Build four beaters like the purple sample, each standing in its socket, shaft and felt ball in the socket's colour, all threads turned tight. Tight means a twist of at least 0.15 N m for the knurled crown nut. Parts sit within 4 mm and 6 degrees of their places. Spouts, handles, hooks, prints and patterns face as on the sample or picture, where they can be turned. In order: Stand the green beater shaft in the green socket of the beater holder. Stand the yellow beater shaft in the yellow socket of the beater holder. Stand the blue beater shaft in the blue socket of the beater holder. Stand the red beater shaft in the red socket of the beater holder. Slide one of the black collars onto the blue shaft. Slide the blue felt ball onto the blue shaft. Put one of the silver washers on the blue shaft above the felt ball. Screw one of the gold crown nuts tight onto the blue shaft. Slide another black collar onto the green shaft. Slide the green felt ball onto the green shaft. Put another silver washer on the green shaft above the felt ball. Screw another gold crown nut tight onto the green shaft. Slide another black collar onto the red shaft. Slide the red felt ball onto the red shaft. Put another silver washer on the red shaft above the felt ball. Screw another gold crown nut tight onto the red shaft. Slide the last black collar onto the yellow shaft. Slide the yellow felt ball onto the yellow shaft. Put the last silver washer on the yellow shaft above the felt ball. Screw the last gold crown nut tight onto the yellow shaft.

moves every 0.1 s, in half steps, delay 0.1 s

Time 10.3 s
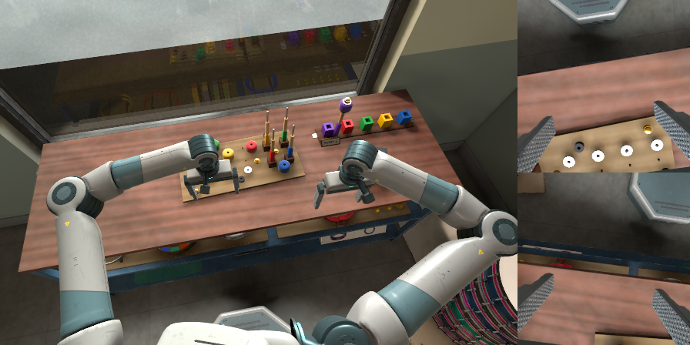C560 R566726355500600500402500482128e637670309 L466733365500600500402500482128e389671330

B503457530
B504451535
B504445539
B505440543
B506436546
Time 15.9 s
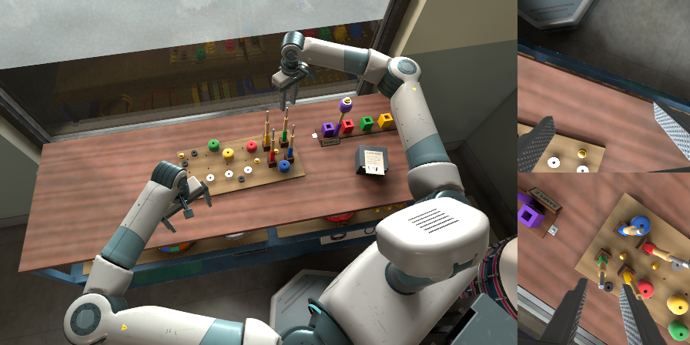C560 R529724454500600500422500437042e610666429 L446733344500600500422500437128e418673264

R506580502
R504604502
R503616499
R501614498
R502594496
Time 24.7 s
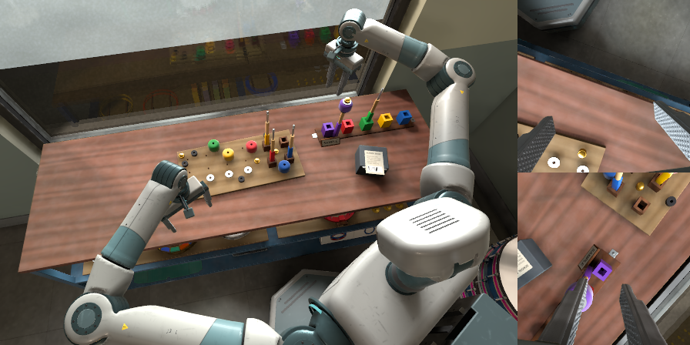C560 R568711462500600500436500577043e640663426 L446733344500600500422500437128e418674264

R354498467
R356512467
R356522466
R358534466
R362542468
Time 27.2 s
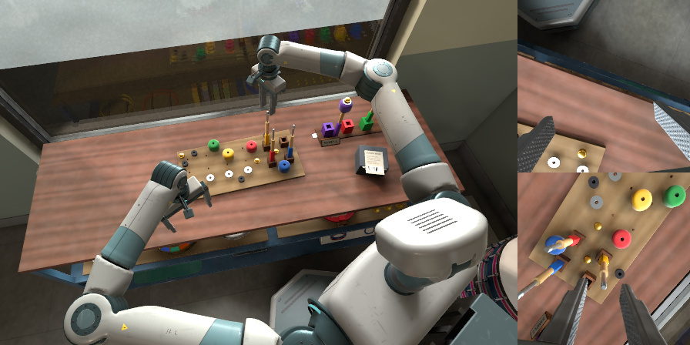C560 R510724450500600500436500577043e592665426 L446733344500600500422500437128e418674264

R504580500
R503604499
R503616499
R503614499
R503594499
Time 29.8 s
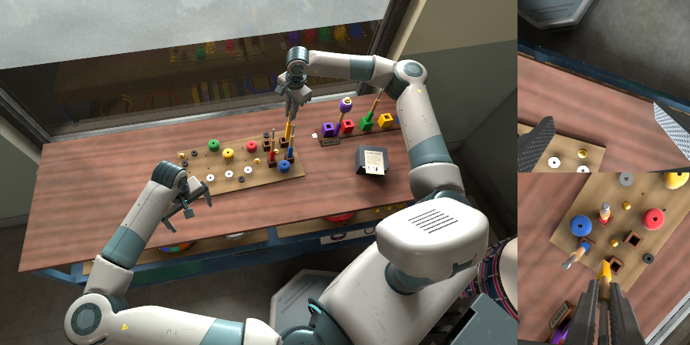C560 R538730446499600500436499576015e622669429 L446733344500600500422500437128e418674264

R648484497
R648486502e633500476
R647488506e629500470
R646492512
R645496516
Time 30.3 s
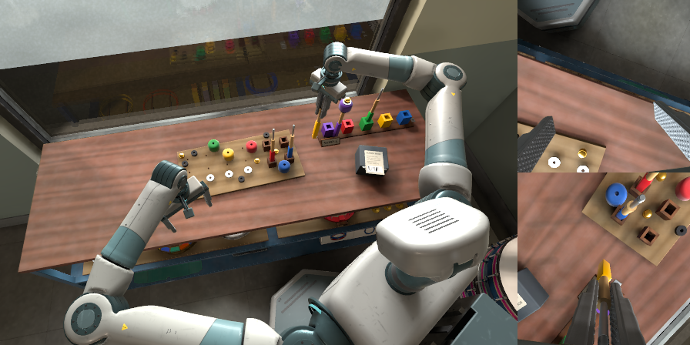C560 R567728447499600500435500576015e649669424 L446733344500600500422500437128e418674264

R643498519
R642498523
R641500529
R642500534
R639504539
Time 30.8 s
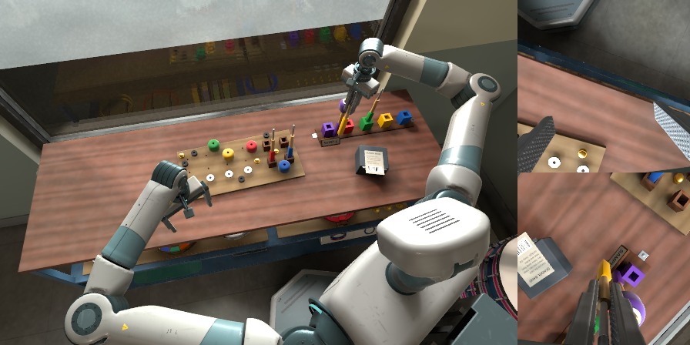C560 R595728452499600499435500576015e671672414 L446733344500600500422500437128e418674264

R638506543
R636508547
R634508552
R632510558
R628512563503498499500
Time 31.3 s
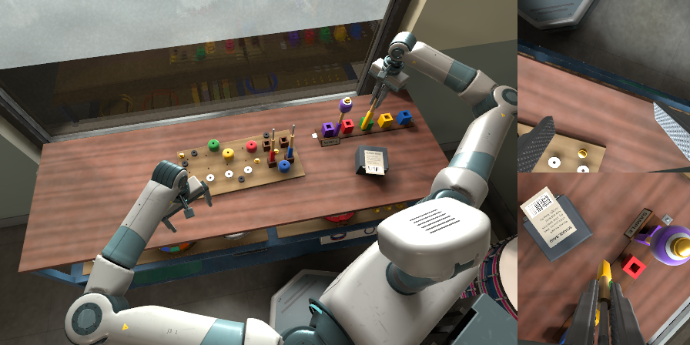C560 R622730462499600499435500576015e684675405 L446733344500600500422500437128e418674264

R626516568
R620518572
R611520577
R598520577
R576518568
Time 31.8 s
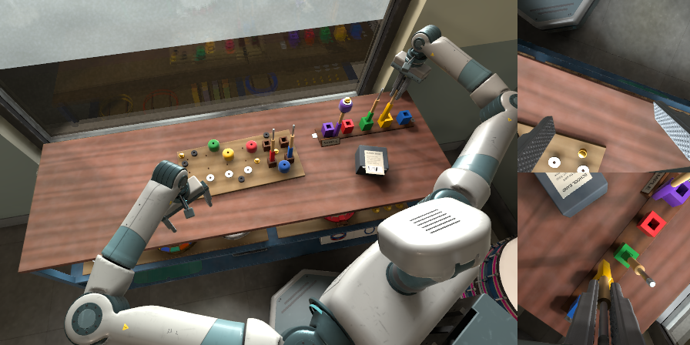C560 R646734477499600499435500576015e687676403 L446733344500600500422500437128e418674264

R552514553e475494520 Le502502505
R528508533
hold
hold
hold
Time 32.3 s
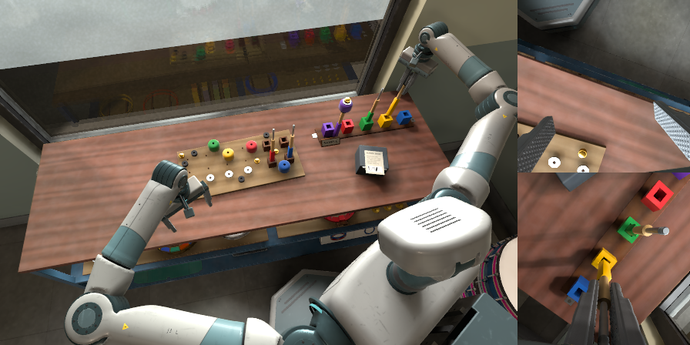C560 R653737484500600500435500576015e685676405 L446733344500600500422500437128e418674264

hold
hold
hold
R497494497
R495494496
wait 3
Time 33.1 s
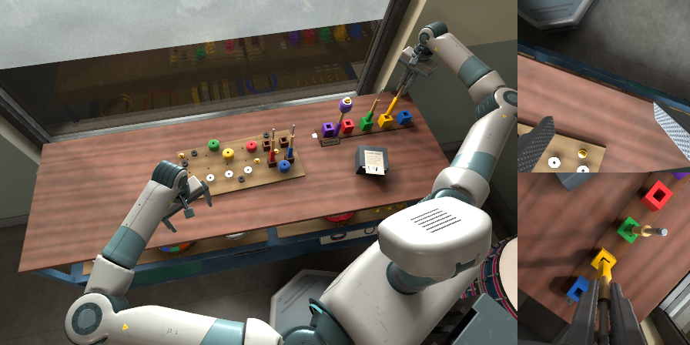C560 R652737484500600500435500576015e684676405 L446733344500600500422500437128e418674264

hold
R501508498
R501520498500502500500
R502526496
R501526498
R500530496
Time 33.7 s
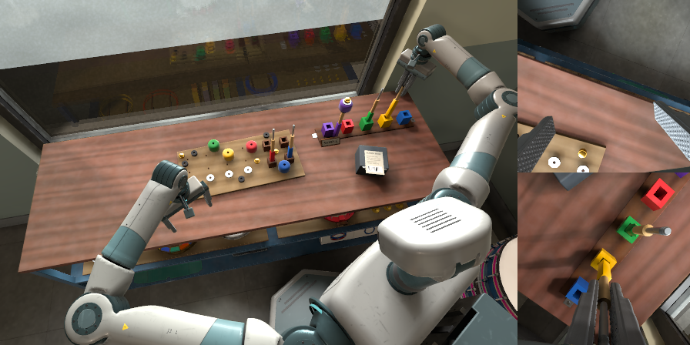C560 R652740484500600500435500576015e684676405 L446733344500600500422500437128e418674264

R499536497
R500548496
R499554497
R500552496
R499542497
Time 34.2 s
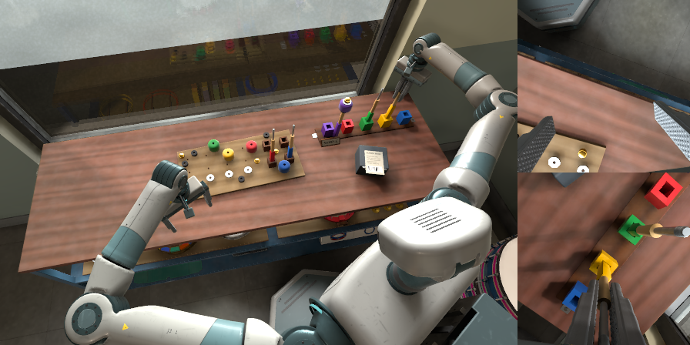C560 R652750484500600500435500576015e684678405 L446733344500600500422500437128e418674264

R499528497
R499516497
hold
hold
hold
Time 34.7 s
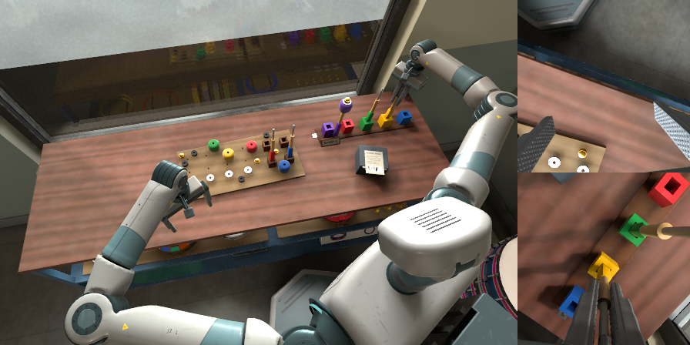C560 R652754484500600500435500576015e684679405 L446733344500600500422500437128e418674264

R502498496500500500525
hold
hold
hold
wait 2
R499498497
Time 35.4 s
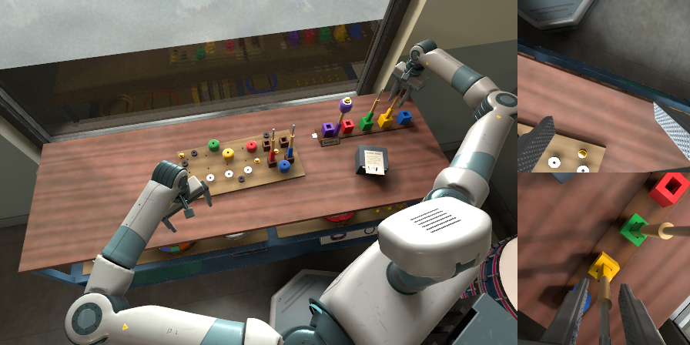C560 R652754484500600500435500576040e684679405 L446733344500600500422500437128e418674264

hold
R489488489
R477474476
R457460452
R434452428500500500503
R418450409
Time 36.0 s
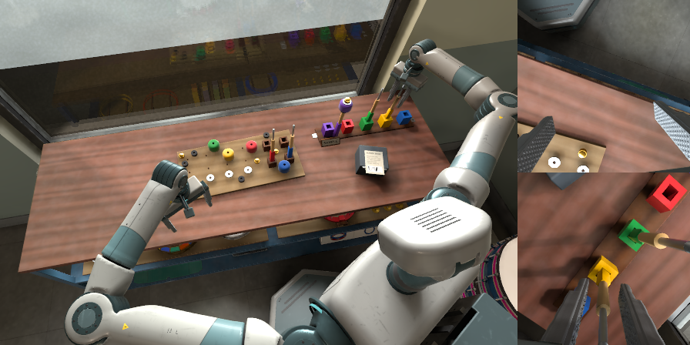C560 R647750479500600500435500576043e687678403 L446733344500600500422500437128e418674264

R406452401
R398454400
R393458403
R387458407
R383460411
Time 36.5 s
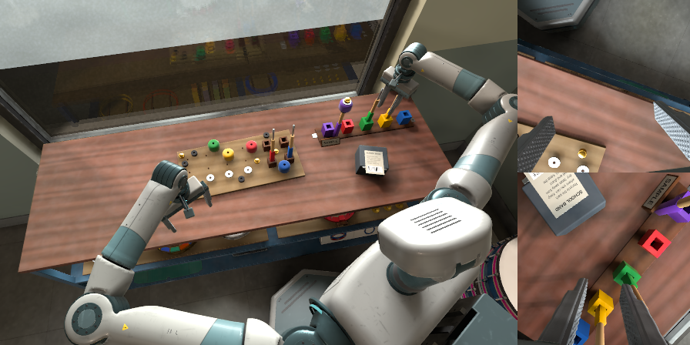C560 R629742462500600501435500576043e689677401 L446733344500600500422500437128e418674264

R379460416
R376462422
R371464428
R369464434
R367466440
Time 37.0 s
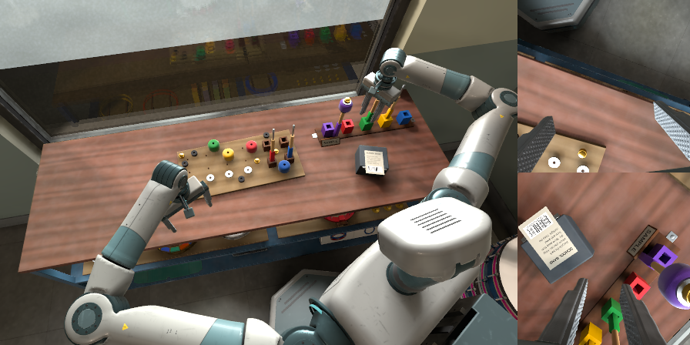C560 R605735447500600500435500576043e679677409 L446733344500600500422500437128e418674265

R365466445
R362466453
R359468458e383448554
R357468464
R358470468
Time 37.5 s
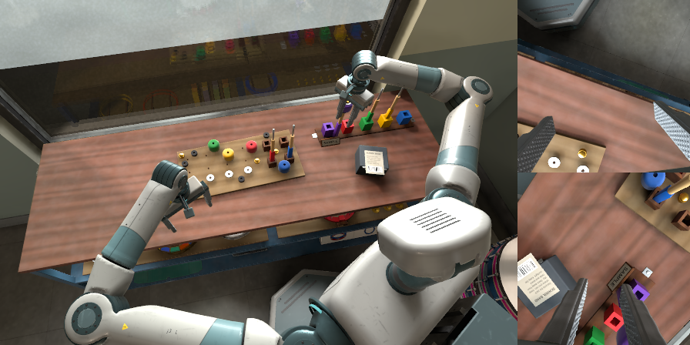C560 R578729438500600500435500576043e658672421 L446733344500600500422500437128e418674265

R353470473
R355474480
R360480484
R364484488
R386492488
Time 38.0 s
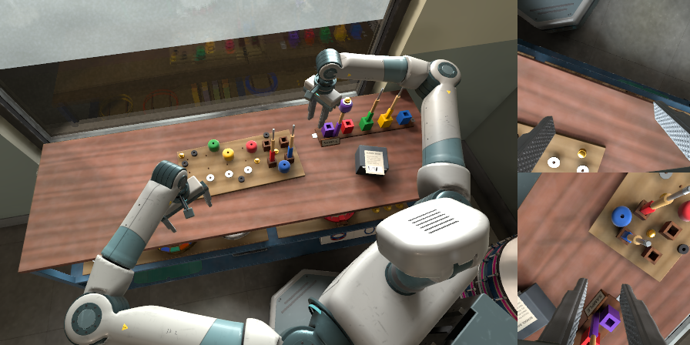C560 R549724434501600500435501576043e631666428 L446733344500600500422500437128e418674265

R409496489e409492506
R444500490e441492502
Le500494500
hold
hold
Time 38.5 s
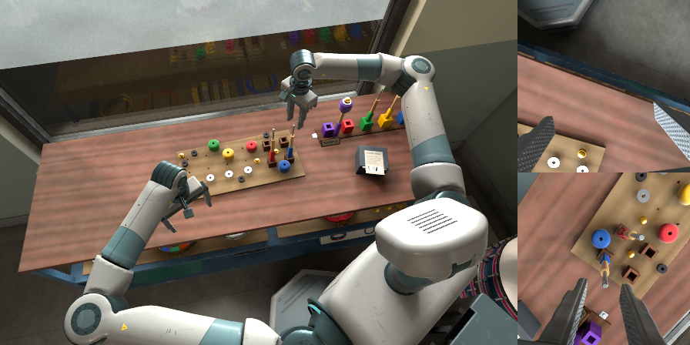C560 R535724433500600500435501576043e619665428 L446733344500600500422500437128e418673264

hold
hold
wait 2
R503500499
R504500500
hold
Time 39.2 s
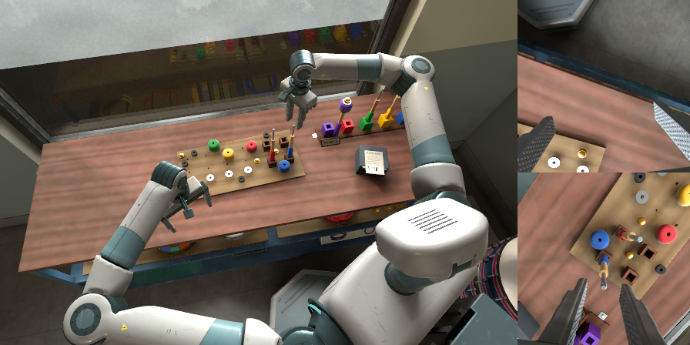C560 R535724433500600500435500576043e620665428 L446733344500600500422500437128e418673264

hold
hold
R502520496
R502544496
R501578498
R501602498
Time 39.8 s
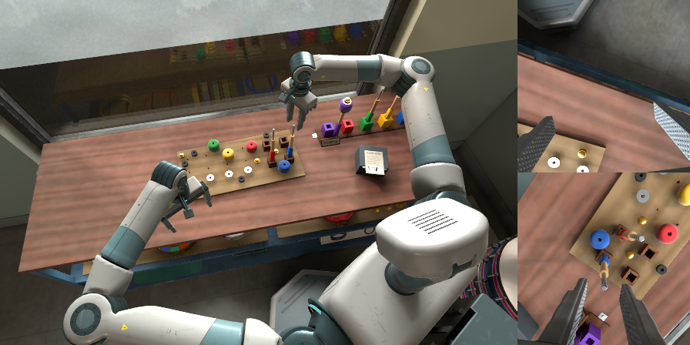C560 R535730433500600500435500576043e620668429 L446733344500600500422500437128e418673264

R501614498
R501612498
R501594498
R503572499
R501542498
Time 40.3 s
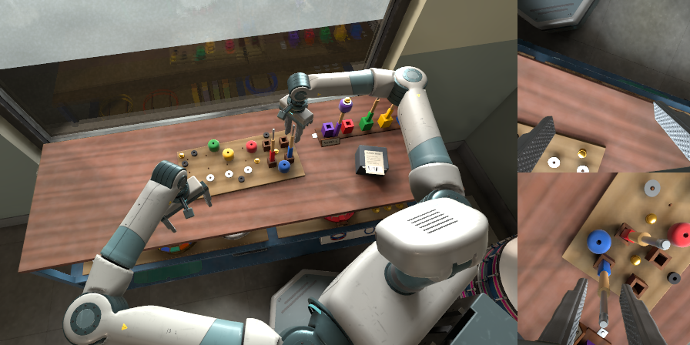C560 R535750433500600500435500576043e620678429 L446733344500600500422500437128e418673264

hold
R501504498
R501500498502500501460
R503498499500500500460
R503498499500500500472
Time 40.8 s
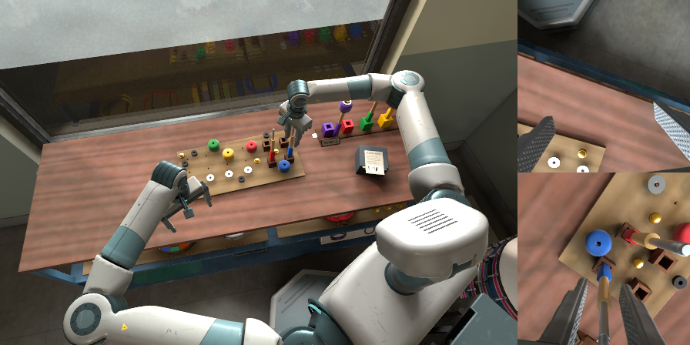C560 R535753433500600500435500576015e620680429 L446733344500600500422500437128e418673264

hold
hold
hold
R501474498
R503450499
R509416499e503454499
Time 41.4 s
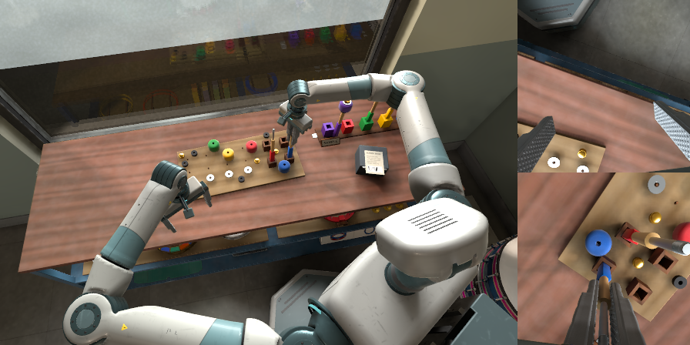C560 R535752433500600500435500576015e620679429 L446733344500600500422500437128e418673264

R522400500
R558408506
R594426512
R624452520500498500500
R638468526
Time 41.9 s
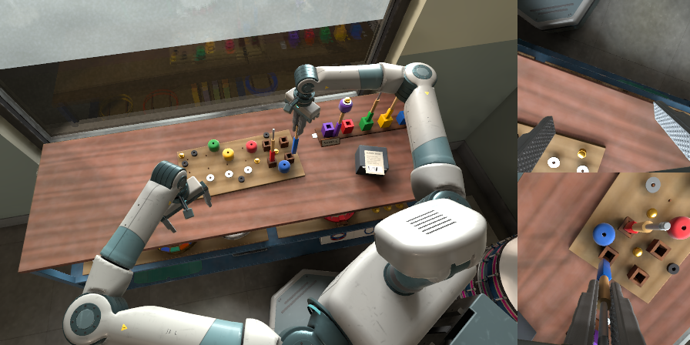C560 R544735434500600500435500576015e632671428 L446733344500600500422500437128e418673264

R641478529
R641484531
R641488531e619504462
R642492534e614506458
R641494536e609506454
